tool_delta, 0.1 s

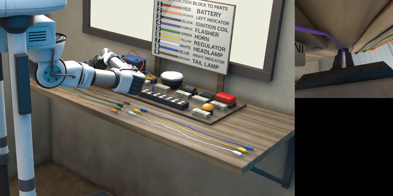R -293 712 2058, -67 63 39, -50 0 -87, 10. Base. Camera 727, 2 36 93, 100 -5 0

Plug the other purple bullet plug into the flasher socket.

R496499494499502498490
